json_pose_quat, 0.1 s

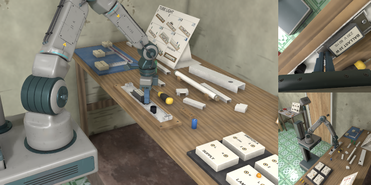R 516 151 883, 0 0 -100, 64 77 0, 4. Base. Camera -135 -902 1528, 45 78 -44, 87 -50 1
{"arm": {"position": [0.516, 0.151, 0.883], "rotation": [0.002, 0.339, 0.941, 0.001], "gripper": 0.004}, "base": [0.000, 0.000, 0.000]}

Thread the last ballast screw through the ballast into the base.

{"arm": {"position": [0.516, 0.152, 0.882], "rotation": [0.002, 0.546, 0.838, 0.000], "gripper": 0.005}}
